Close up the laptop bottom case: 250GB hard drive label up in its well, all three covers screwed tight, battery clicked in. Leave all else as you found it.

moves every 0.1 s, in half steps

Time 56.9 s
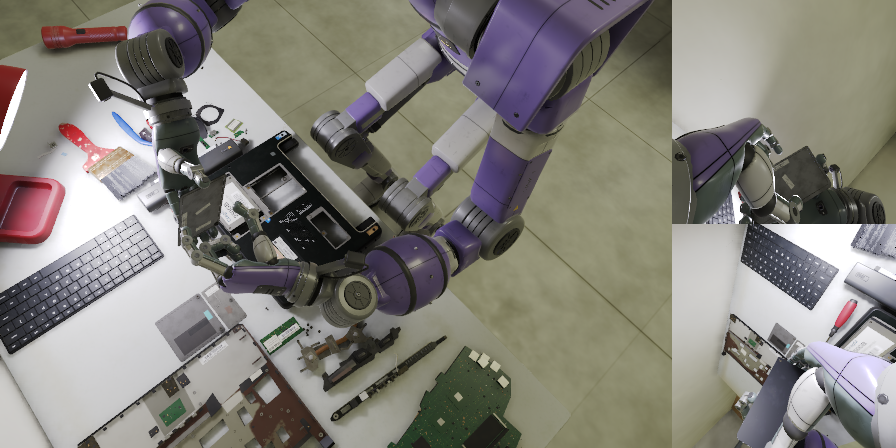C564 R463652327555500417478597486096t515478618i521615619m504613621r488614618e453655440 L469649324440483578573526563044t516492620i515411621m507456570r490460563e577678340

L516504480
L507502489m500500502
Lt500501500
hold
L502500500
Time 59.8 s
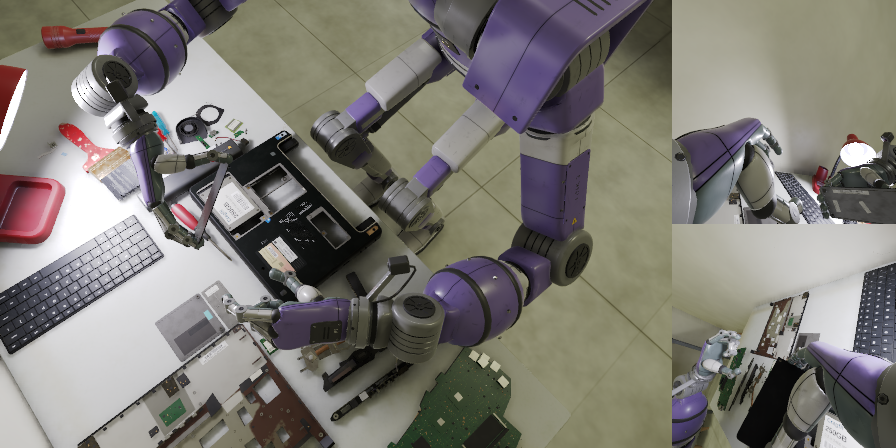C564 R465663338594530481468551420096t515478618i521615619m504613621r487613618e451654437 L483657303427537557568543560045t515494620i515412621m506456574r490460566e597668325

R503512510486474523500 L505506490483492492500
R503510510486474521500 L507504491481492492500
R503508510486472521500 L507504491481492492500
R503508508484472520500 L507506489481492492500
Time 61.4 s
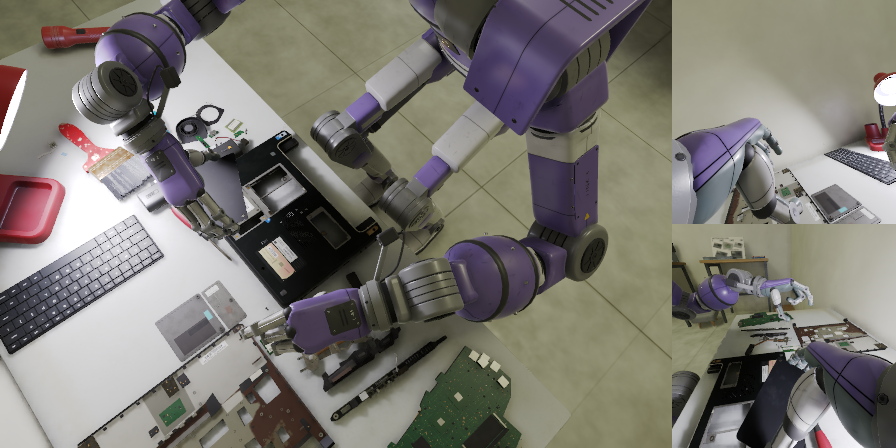C564 R467674349550584519531504405096t516478618i521614619m504612622r488613619e449651432 L488664292433574505567557547045t515494620i515412621m506456574r490460566e603667327

R505512515486472521500 L505506492481492490500
R507512515486472521500 L505506492481492490500
R507512513486472523500 L507508491481492492500
R505514513484474522500 L505508490481492492500
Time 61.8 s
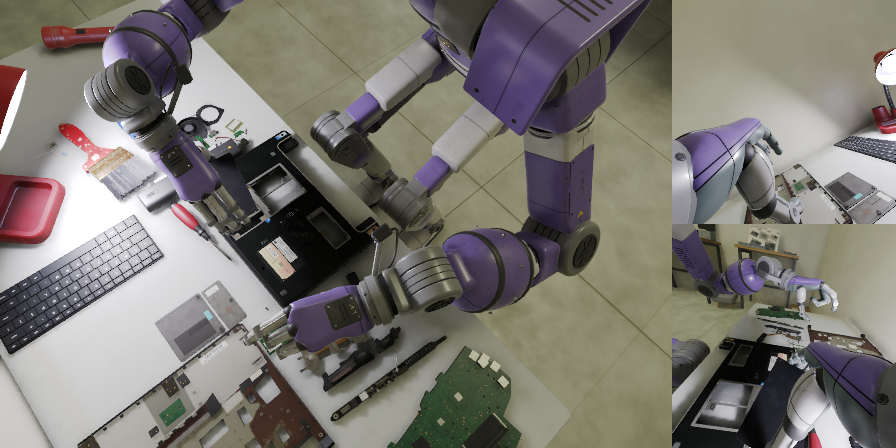C564 R467677352531593518549501413096t515478618i521614619m504612622r488613619e449651433 L490666290438578490568560543045t515494620i515412621m506456574r490460566e602669330

R505518513484472520500e497496514 L505508490481492492500
R507524515486472521500 L505508492483492490500
R505530515486474521500 L507508493483492490500
R505542511490482515500 L505506492483492492500
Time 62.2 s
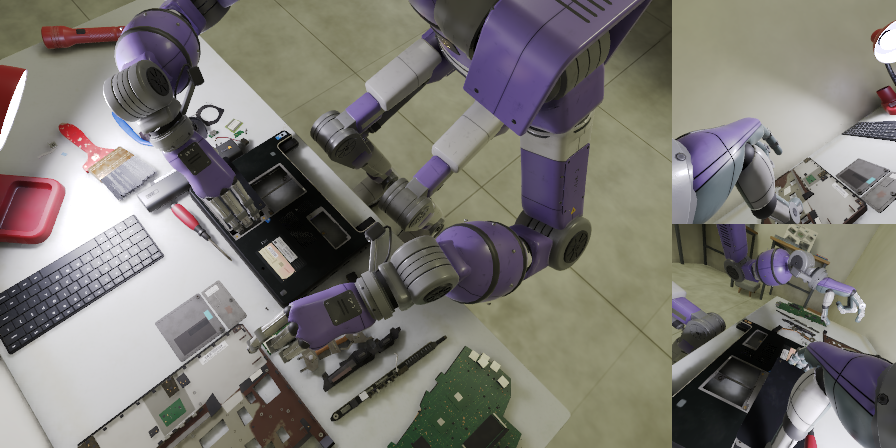C564 R467682355516598513563500423096t515478618i521614619m504612622r488613619e449651436 L491667288443579478569560539045t515494620i515412621m506456574r490460566e600671333

R502550504495490508500 L503506494486494495500
R502538502498496502500t498506502m501499500 L502504496492496497500
R500518500
hold
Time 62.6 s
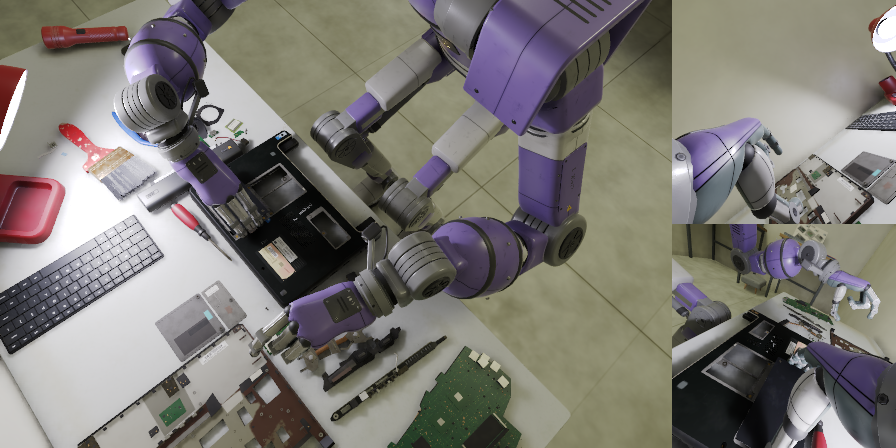C564 R468690355512599511567500426096t515478618i521614619m504612621r488613619e451653438 L492668287446579471570561538045t515494620i515412621m506456574r490460566e599672335

hold
R500500500
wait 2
R500502502
R500506504
R500508504
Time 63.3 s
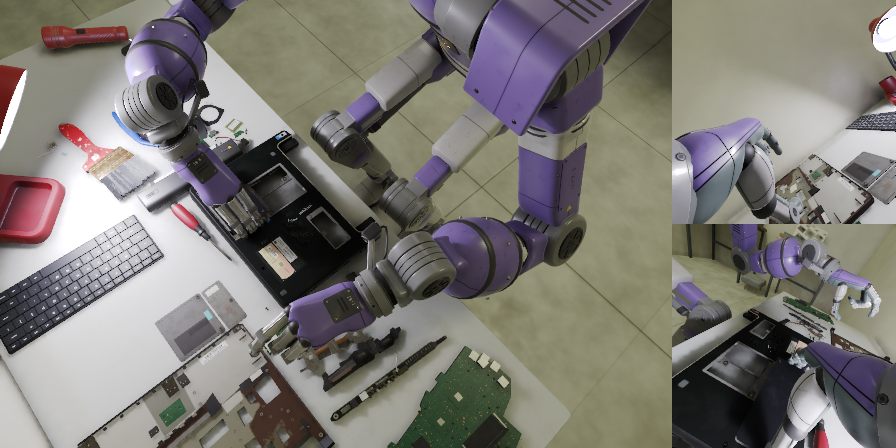C564 R468690356512599511567500426096t515478618i521614619m504612621r488613619e451654438 L492668287446579471569561538045t515494620i515412621m506456574r490460566e599672335

R500508504
R500500500
hold
hold
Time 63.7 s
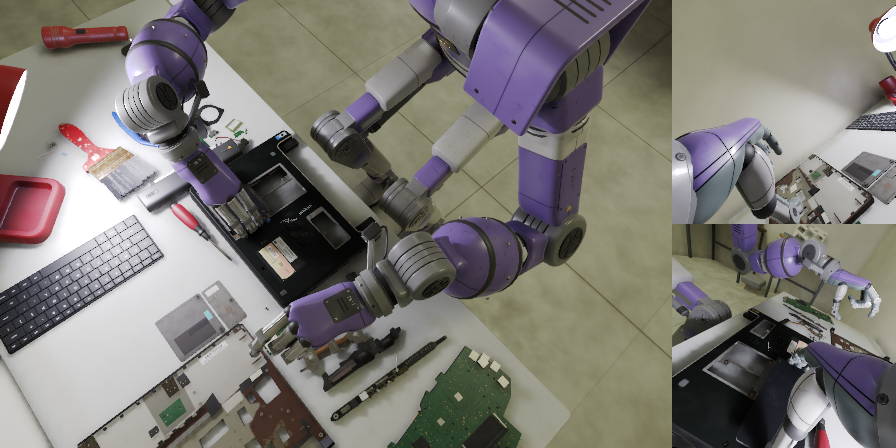C564 R468691356512599511567500426096t515478618i521614619m504613621r488613619e451654438 L492668287446579471569561538045t515494620i515412621m506456574r490460566e599672335

R500500502
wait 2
Rt499505502i500494502r500496502
Rt500501501i500498501m500499500r500499501
Rt500499500i500501500m500501500r500501500
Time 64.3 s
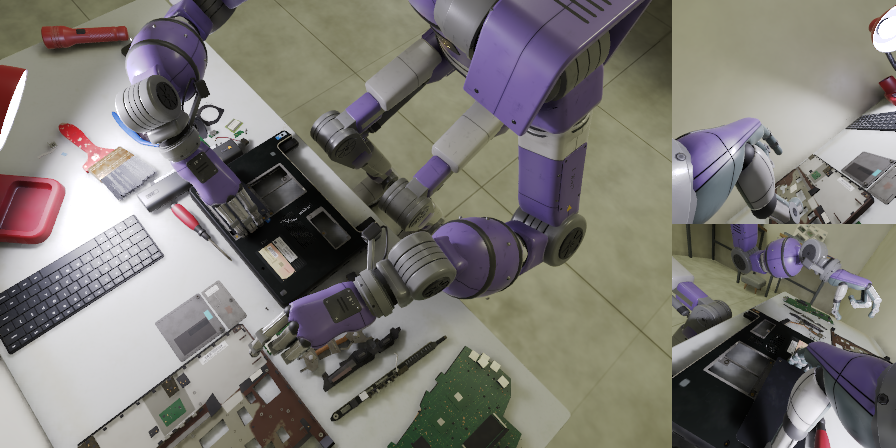C564 R468691356512599511567500426096t516477618i521614619m504613621r488613619e451654439 L492668287446579471569561538045t515494620i515412621m506456574r490460566e599672335

Rt499499499i500502499m500502499r500501499
Rt504498498i500502498m500503498r500502498
Rt499498499i500502498m500503498r500502498
Rt499497498i500503498m500503498r500503498
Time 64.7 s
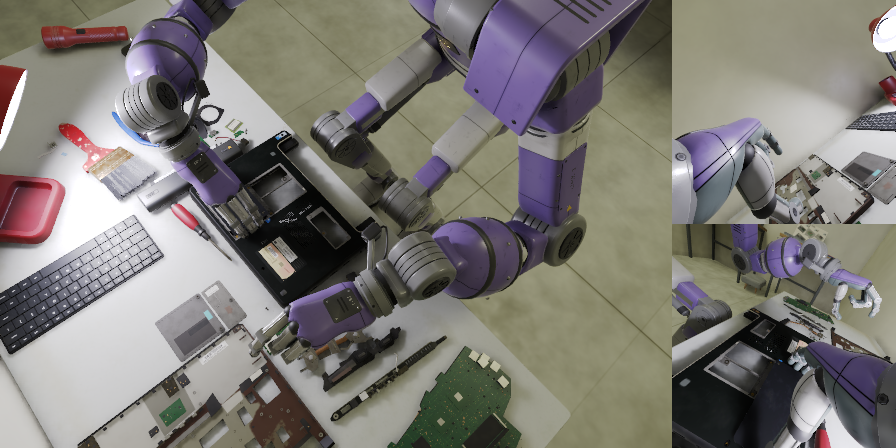C564 R468691356512599511567500426096t517475616i521617617m504615619r488615617e451654439 L492668287446579471569561538045t515494620i515412621m506456574r490460566e599672335

Rt498499499i500502499m500504498r500506496
hold
Rr500503498
Rr500500499
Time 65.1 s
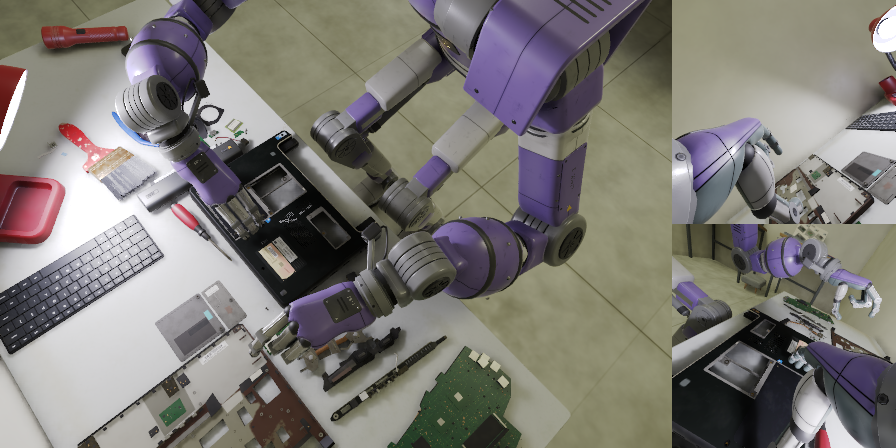C564 R468691356512599511567500426096t516474615i521619616m504619618r487621613e451654438 L492668287446579471569561538045t515494620i515412621m506456574r490460566e599672335

R502498500
R502496500
R500490502
R498488502
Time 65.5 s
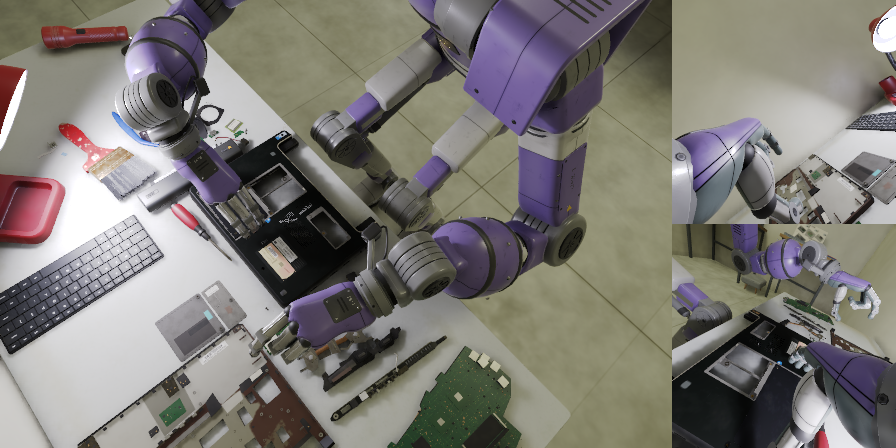C564 R468690356512599511567500426096t516474615i521619616m504619618r487620613e451653439 L492668287446579471569561538045t515494620i515412621m506456574r490460566e599672335

R500492500
hold
R500500500
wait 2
R500500500500500502500t500505503i500494504m500494504r500496504
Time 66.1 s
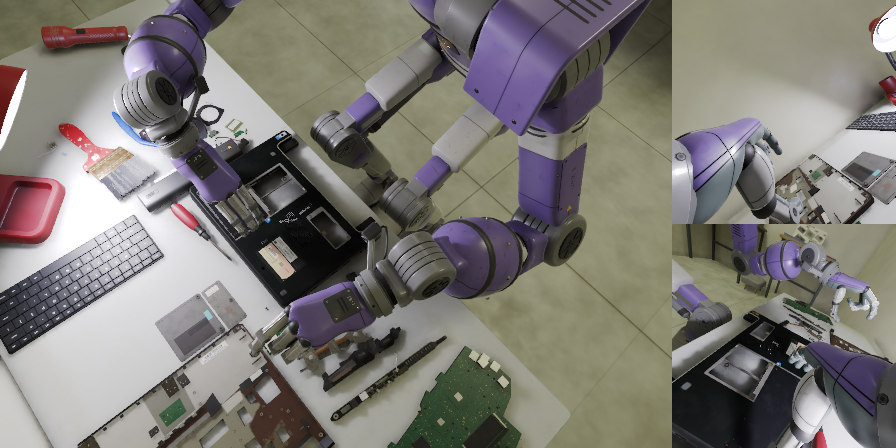C564 R468688356512599511567500426096t516474615i521619616m504619618r487620613e451653438 L492668287446579471569561538045t515494620i515412621m506456574r490460566e599672335

Rt500512507i500489507m500489507r500490507
R500498500498500502500t500512507i500488508m500488507r500488507
R498498498498500502500i500487506m500487504r500487505
R498498498498502502500t500506502i500486503m500488501r500488502
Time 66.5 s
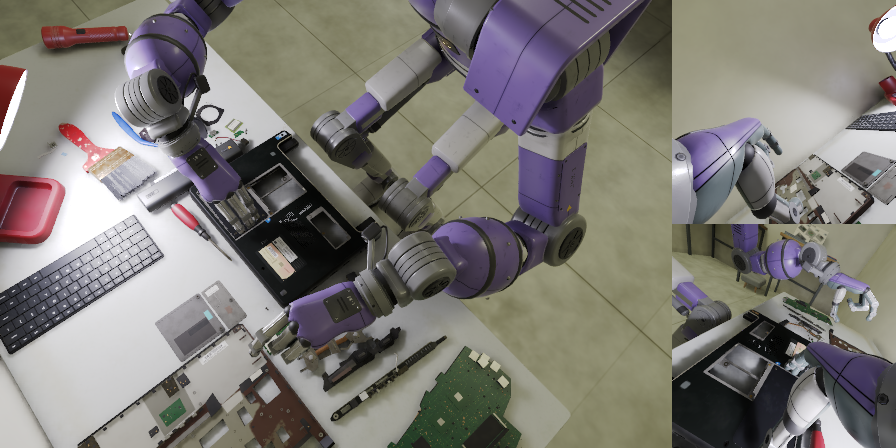C564 R467688356510599510567501426096t515486622i521603625m504604625r488606621e451653439 L492668287446579471569561538045t515494620i515412621m506456574r490460566e599672335

R500498498498502504500t500509502i500488501m500489500r500490501
R500498500498502504500t500511501i500490499m499488500r500489500
R500498500498500502500t500507501i500490499m499487500r500487500
R498502500498500502500t499506500i500495500m500494500r500488500
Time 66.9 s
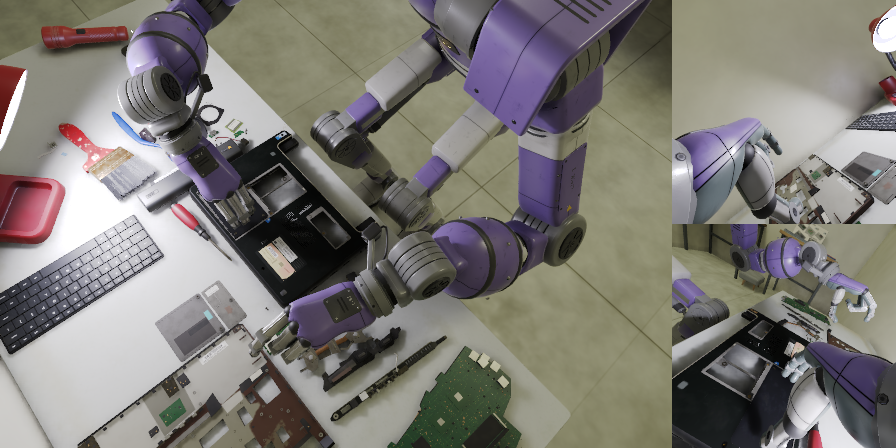C564 R467688356508599509566501425078t516497624i521590625m504590625r488592621e451653440 L492668287446579471569561538045t515494620i515412621m506456574r490460566e599672335

R500506500498502502500t499509500i500494500m500495500r500494500
R500508500t500506500i500498500m500499500r500497500
R500508498t501511501i500491500m500495500
R500510498t500502500i500499500m500498500
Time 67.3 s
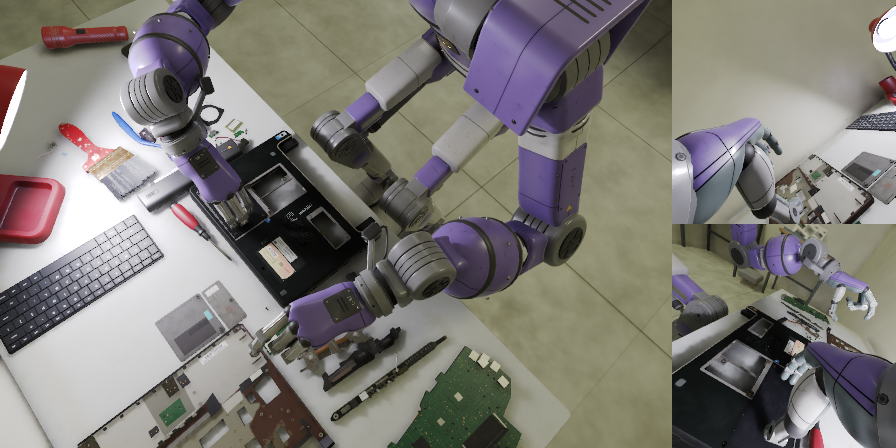C564 R467689356508599508565501424061t515507625i521582625m504584625r488585621e451653440 L492668287446579471569561538045t515494620i515412621m506456574r490460566e599672335

R500508500t500505500i500498500
Rt501520498i500492500m500495500
R500506502500500500500t500502500i500502500m500501501
hold
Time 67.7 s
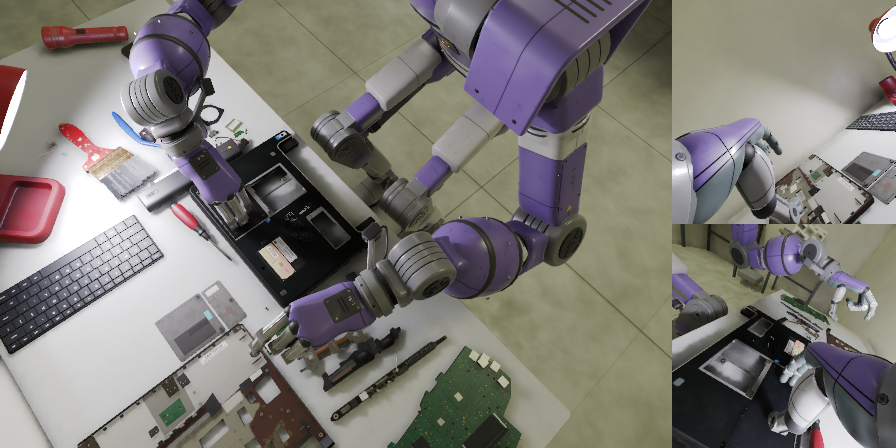C564 R467690355508599506565500424049t516517624i521580625m504583625r488585621e451654440 L492668287446579471569561538045t515494620i515412621m506456574r490460566e599672335

Rt499490500
Rt499491500m500503501
Rt499492500
Rm500503501
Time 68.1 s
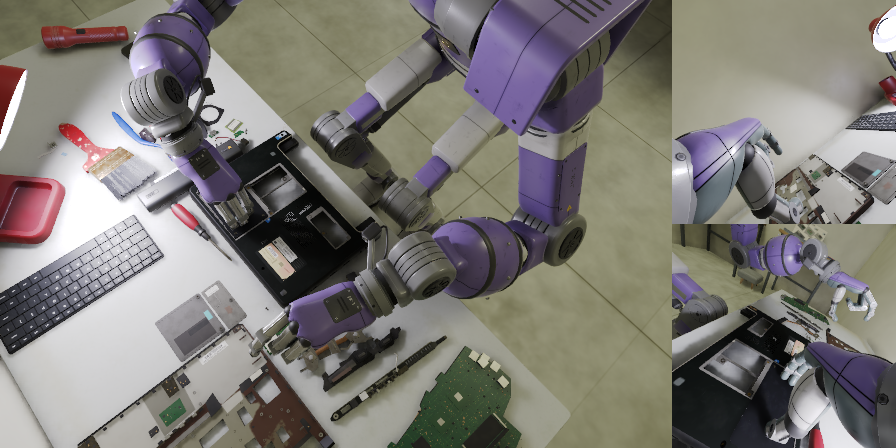C564 R467690355508600506565500424061t514507624i521584625m504583625r488585621e451654441 L492668287446579471569561538045t515494620i515412621m506456574r490460566e599672335

R500504502t500497500
Rm500503501
Rt501501500m500503501
Rt501506500i500497500m500499500
R498506498t501514500i500493500m500497500
R496504496t501520498i500489499m500495499
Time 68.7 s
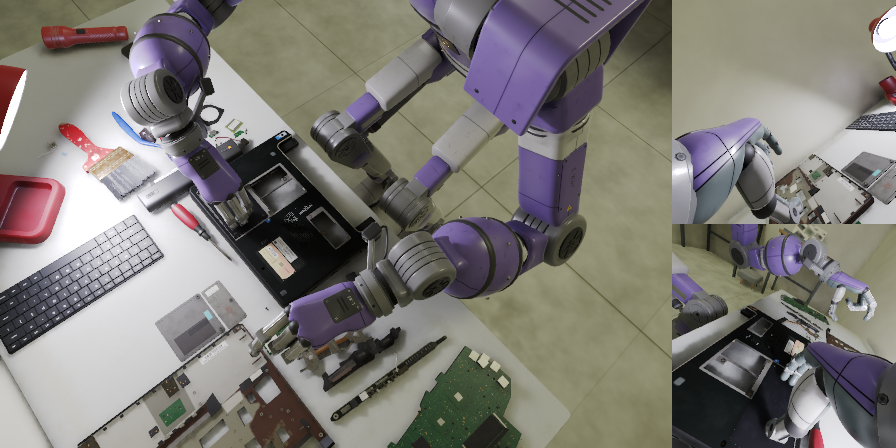C564 R467690355508599506565500424057t515510624i521581625m504583625r488585621e451654440 L492668287446579471569561538045t515494620i515412621m506456574r490460566e599672335

R492504495t500514499i500495500m500497500
R492504495t500504499i500501500m500499500
R494504495t499490501i500505501m500500501r500495500
R496504496t499486501i500508500m499505501r500499500
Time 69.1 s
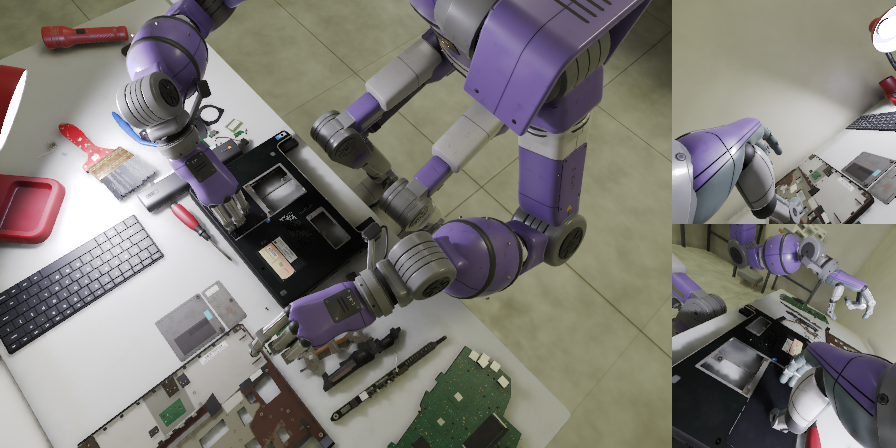C564 R466690354508599507566500424043t515520624i521578625m505580624r488584621e451654439 L492668287446579471569561538045t515494620i515412621m506456574r490460566e599672335

R498504496t500488501r500501500
R502504496t500490500i500504500m499507501
R505506494t500492500m499506501
R505504494t500494500
